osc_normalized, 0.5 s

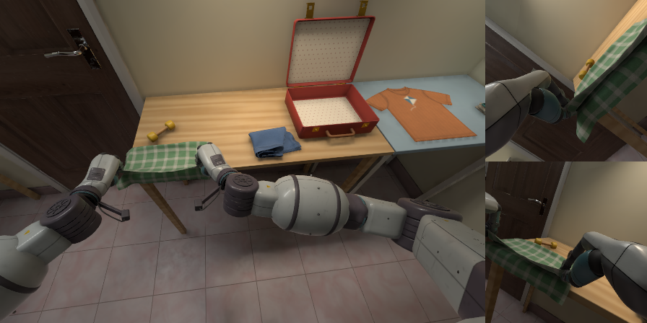R 621 90 36, 45 35 -82, 84 16 52, 0, tips 20 51 153, 31 64 155, 4 57 152. L 625 381 32, 53 28 -80, -85 15 -51, 0, tips 20 -53 153, 31 -65 156, 5 -59 152. Base. Head -6 54. Camera 210 -8 598, 59 -6 -81, -10 -99 0

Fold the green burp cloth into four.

[-0.020, -0.001, -0.021, -0.003, -0.014, 0.001, 1.00, 0.000, 0.000, 0.000, 0.000, 0.000, 0.000, 0.000, 0.000, 0.000, -0.022, 0.002, -0.018, 0.001, -0.021, -0.001, 1.00, 0.000, 0.000, 0.000, 0.000, 0.000, 0.000, 0.000, 0.000, 0.000, 0.000, 0.000, 0.000, 0.000, 0.000]
